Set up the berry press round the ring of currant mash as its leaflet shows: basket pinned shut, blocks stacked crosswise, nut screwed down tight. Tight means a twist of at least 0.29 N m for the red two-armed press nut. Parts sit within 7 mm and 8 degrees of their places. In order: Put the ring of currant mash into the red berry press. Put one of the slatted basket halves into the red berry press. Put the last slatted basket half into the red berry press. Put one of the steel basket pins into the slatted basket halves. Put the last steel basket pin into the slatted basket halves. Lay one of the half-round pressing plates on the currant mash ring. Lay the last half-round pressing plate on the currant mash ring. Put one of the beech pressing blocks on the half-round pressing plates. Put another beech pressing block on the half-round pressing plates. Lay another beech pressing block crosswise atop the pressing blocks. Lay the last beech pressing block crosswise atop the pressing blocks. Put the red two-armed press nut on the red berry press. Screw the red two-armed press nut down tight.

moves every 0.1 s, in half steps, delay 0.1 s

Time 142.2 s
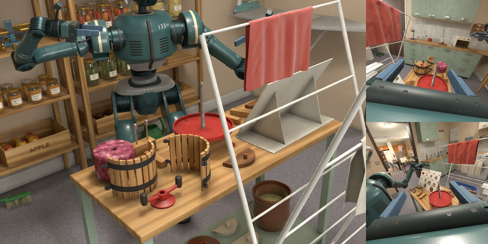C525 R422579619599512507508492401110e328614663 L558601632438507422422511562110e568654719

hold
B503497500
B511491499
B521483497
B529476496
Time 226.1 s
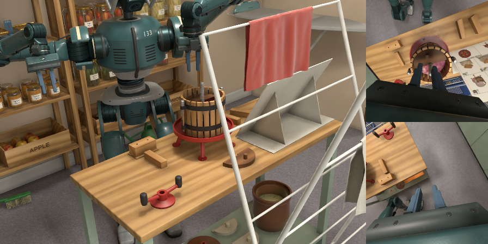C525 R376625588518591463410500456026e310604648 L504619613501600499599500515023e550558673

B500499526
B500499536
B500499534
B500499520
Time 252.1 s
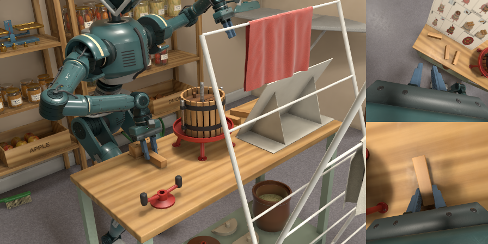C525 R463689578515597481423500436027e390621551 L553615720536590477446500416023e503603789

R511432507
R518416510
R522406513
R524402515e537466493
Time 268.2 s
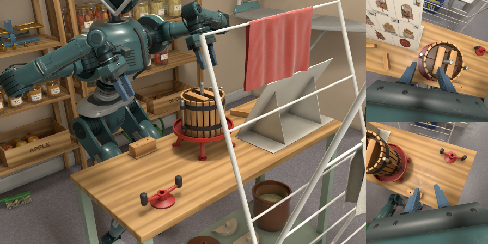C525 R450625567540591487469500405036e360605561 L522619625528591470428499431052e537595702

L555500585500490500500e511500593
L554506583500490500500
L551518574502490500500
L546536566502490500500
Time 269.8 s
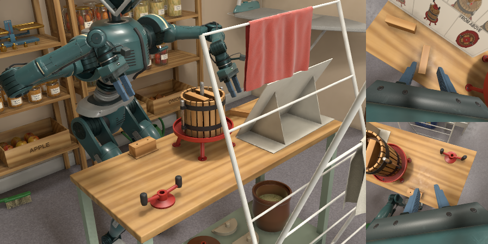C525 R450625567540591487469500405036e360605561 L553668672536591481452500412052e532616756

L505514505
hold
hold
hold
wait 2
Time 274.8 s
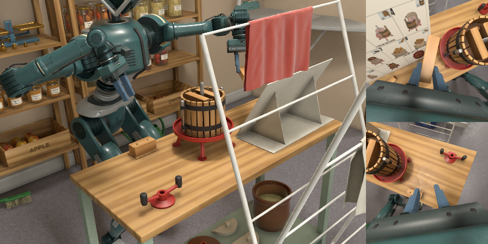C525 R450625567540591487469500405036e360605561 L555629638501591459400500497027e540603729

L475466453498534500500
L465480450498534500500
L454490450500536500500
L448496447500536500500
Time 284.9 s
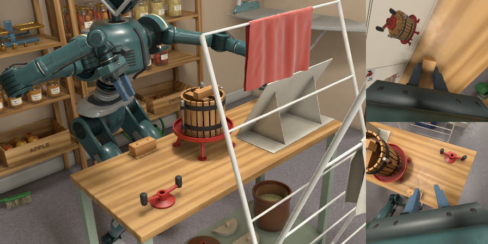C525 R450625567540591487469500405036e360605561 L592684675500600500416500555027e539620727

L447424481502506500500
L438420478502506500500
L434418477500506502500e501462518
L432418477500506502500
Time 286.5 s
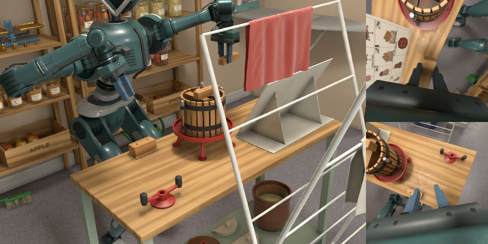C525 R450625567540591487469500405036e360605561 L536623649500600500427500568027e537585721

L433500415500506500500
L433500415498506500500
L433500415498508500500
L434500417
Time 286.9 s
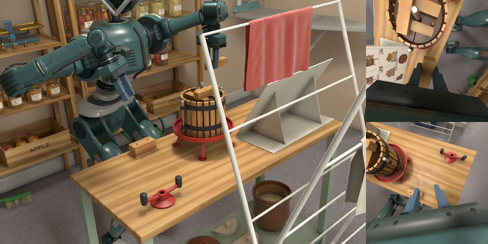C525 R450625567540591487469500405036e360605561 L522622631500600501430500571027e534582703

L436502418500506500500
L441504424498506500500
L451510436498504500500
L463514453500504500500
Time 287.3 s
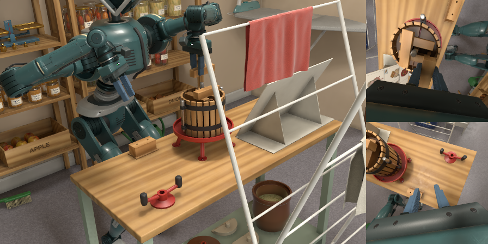C525 R450625567540591487469500405036e360605561 L508622613500600501433499574027e525582684

L478514473
L490514487
L497508496498500500500
hold
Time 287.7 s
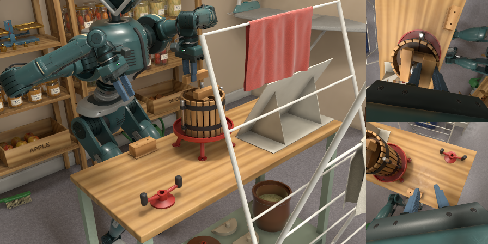C525 R450625567540591487469500405036e360605561 L502626606500600501435499576027e520583677

hold
hold
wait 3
L500504500
L502512498
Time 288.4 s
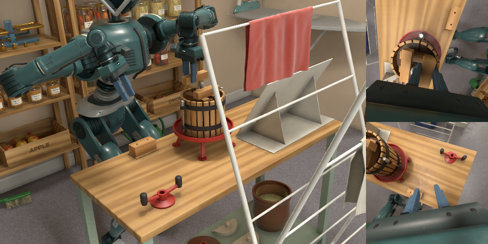C525 R450625567540591487469500405036e360605561 L502626606500600500435500576027e521583677

L504522497
L504528497500502500500
L506532497
L504532497
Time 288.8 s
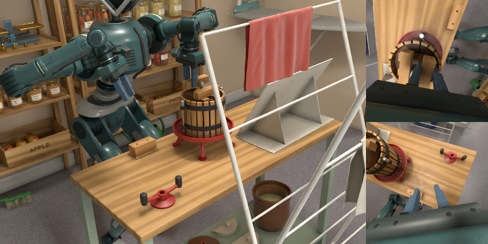C525 R450625567540591487469500405036e360605561 L503631606500600500435500576027e521585677

L502526498
L502520500
L502512500
L500506500
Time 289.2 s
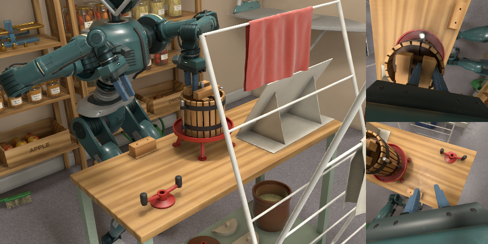C525 R450625567540591487469500405036e360605561 L504636605500600500435500576027e522588677

hold
hold
L500502500500500500514
L500502500500500500509
hold
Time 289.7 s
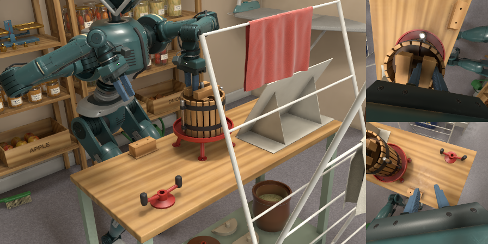C525 R450625567540591487469500405036e360605561 L504637605500600500435500576027e522589677

hold
hold
hold
R503506493500496502522 L500492500
R508514485501490504500 L500482500
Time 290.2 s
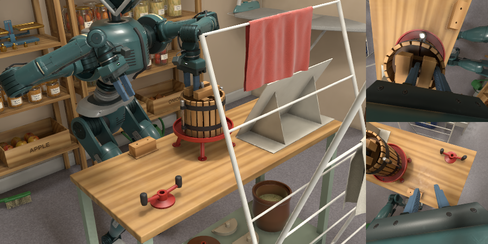C525 R450625567540591487470500405036e360605561 L504637605500600500435500576036e522589677

R516524471501484506500 L500468498
R521532461501478508500 L500458500
R525540452502472512500 L503448506500496500500
R529546445502468514500 L504442514498492502500
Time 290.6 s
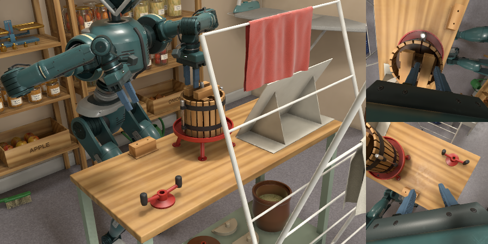C525 R453631560536593494483500401058e362605560 L504629605500600500435500576036e521586677

R532548443500468514500 L510448529498484502500e508468531
R532548441500468514500 L514458542497476505500
R530548441498466514500e550496483 L518472556495470505500
R530548439498466512500 L521484566493468505500
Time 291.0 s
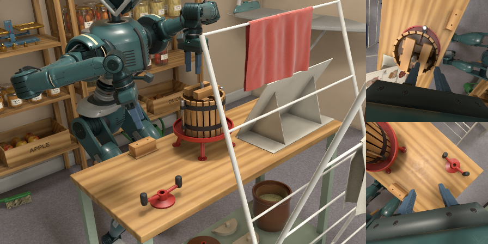C525 R460641547526597503508501400058e372605555 L506619613498600497425500566036e523580683

R532546439496466513500 L522494572493466505500
R530548439494466513500 L525498573493464505500
R530546439494468513500 L525500573493464505500
R530546439494468513500 L525498575493466505500
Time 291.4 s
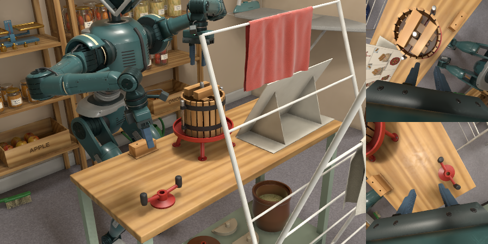C525 R467652533515599506534500406058e385605551 L511617628496599490410501544036e532579701

R531548437492466513500 L525498573492466503500
R531546437492466511500 L527500573492466503500
R526542444493470509500 L527500573492466503500
R524534452493476507500 L527500575490464501500e495508596
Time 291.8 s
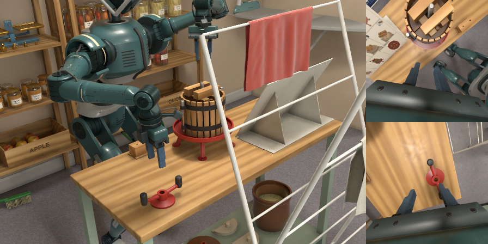C525 R473662520504600504556500417058e401607549 L516617644497598482402500519036e536582722

R517524465493482505500 L527500575492464499500e489508596
R511514478495488505500 L527500575492466501500e485514591
R505506489 L527504573492466501500
L527508573492466499500
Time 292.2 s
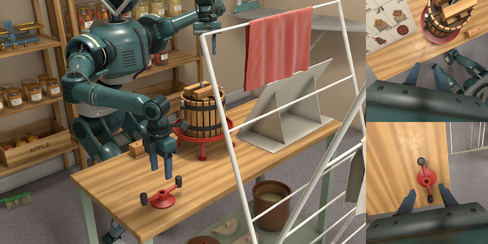C525 R476667513500600501566501425058e411608550 L522618661502597474400500492036e534584743

L527510575492466497500
L527512575492466497500
L529514573492464497500
L529514573493464497500
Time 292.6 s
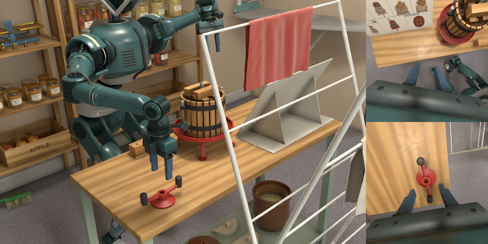C525 R476667513500600500566500425058e411608550 L528620677511594469406500466036e528591762

L529514575493466495500
L529514575493466495500
L526512567493468497500
L520510556495474497500
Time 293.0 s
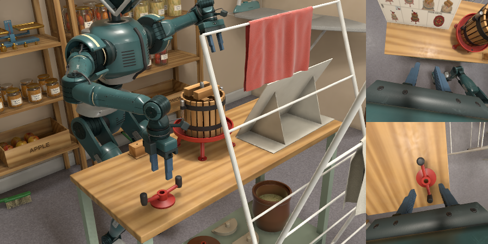C525 R476667513500600500566500425058e411608550 L534623693522592468418500442036e517599778

L514506540497482496500
L510504527498488498500
hold
hold
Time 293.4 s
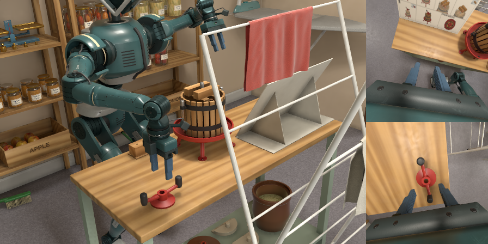C525 R476667513500600500566500425058e411608550 L537625701528591468426499433036e509604785

L500500500
hold
R500502500
R500508500
R498516500
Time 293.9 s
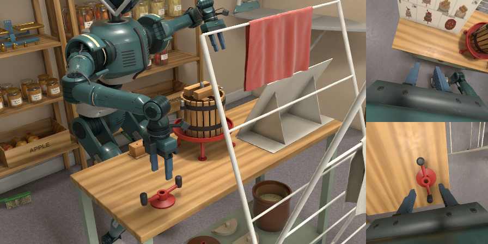C525 R476667513500600500566500424058e411608550 L537625701528591469426499433036e509604786

R496526501
R494536501
R494548501500502498500
R494554501
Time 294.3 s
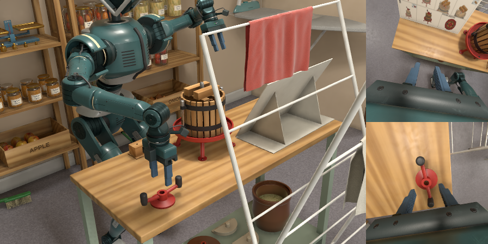C525 R476674513500600500565500424058e411610550 L537625701528591469426499433036e509604786

R496552501
R500546500
R500538500
R500528500
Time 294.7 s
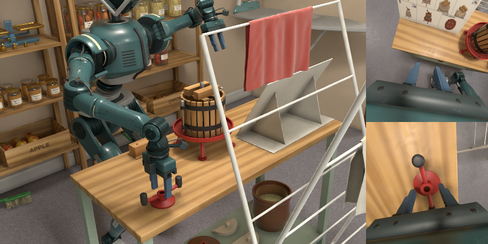C525 R475685513501600500565500424058e411615550 L537625701528591469426499433036e509604786

R500516500
R500508502
R500504502
R500502500
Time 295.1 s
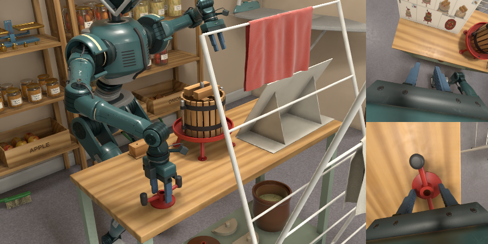C525 R475688513501600500565500424058e412617551 L537625701528591469426499433036e509604786

R500500500500500500460
R500500500500500500460
R500500500500500500460
R500500500500500500460
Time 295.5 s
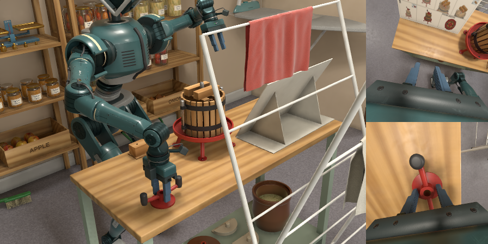C525 R475688513501600500565500424040e412617551 L537625701528591469426499433036e509604786

R500500500500500500464
R500500500
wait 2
R500494500
R500484500
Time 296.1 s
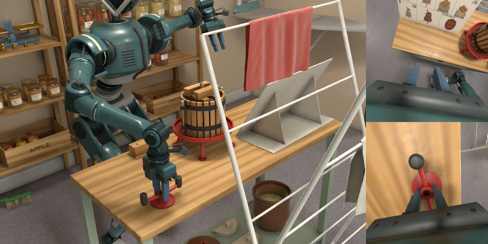C525 R475688513501600500565499424030e412617551 L537625701528591469426499433036e509604786

R503466504e497480496
R506450511500498500500
R509432521500494500500
R512422529500490500500
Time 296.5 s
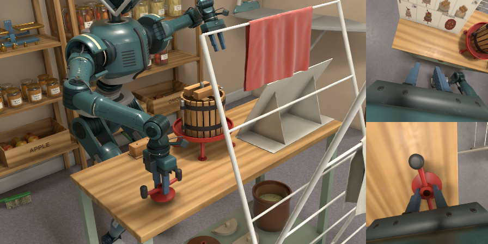C525 R476681515500600500566500425030e411614550 L537625701528591469426499433036e509604786

R516414540500486500500
R519412548500486500500
R519410550500486500500
R519408550502484500500
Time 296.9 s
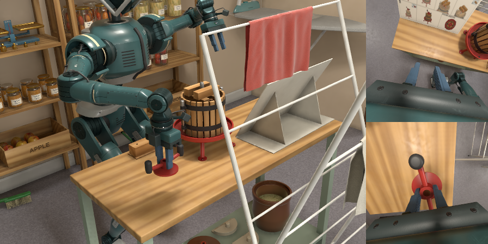C525 R479663524500600500573500432030e408607550 L537625701528591469426499433036e509604786

R519408552502484500500
R519410552500484500500
R521410551500484500500
R521410551500484500500e519462507
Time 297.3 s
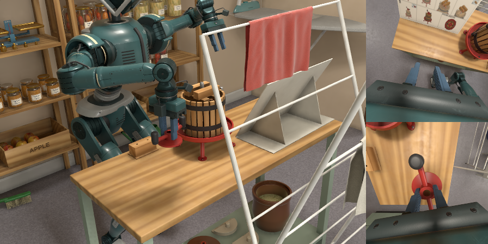C525 R483644535500600500581500441030e410601550 L537625701528591469426499433036e509604786

R520412554500484500500e520460509
R520416554500484500500e524464511
R523428559502484500500e528470512
R528442569502484500500e529462516
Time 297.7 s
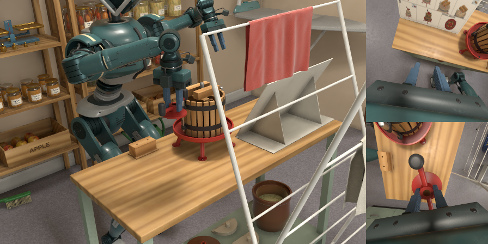C525 R488626547500600500587500451030e415593552 L537625701528591469426499433036e509604786

R529462579500484500500e531460518
R532476586500484500500e533472518
R533490592500484500500e539484517
R536496594500486500500e543490518
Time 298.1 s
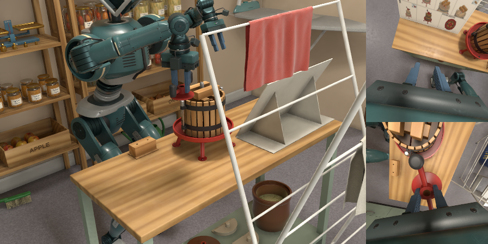C525 R494619564500600500593500462030e422586555 L537625701528591469426499433036e509604786

R536496596500484500500e548490522
R536496596500484500500e552490527
R536496596502484500500e553488531
R536498594502486500500
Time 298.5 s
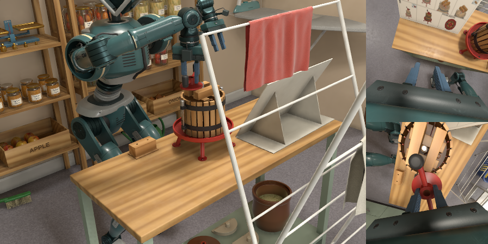C525 R502619585500600500596500474030e433583560 L537625701528591469426499433036e509604786

R530496583500488498500
R524496567500488500500
R517496546500492500500
R510496529502496500500
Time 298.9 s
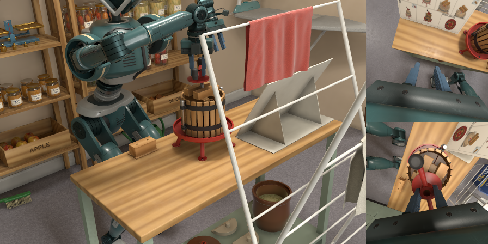C525 R509619602500600500599500483030e443581567 L537625701528591469426499433036e509604786

R504496514
hold
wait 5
R500498500
R502500500
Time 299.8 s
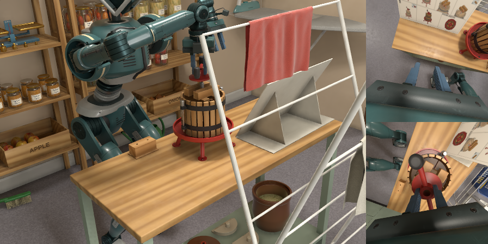C525 R510619604500600501599500484030e446581569 L537625701528591469426499433036e509604786

R504502497500500498500
R506502497
R506504497
R504504499
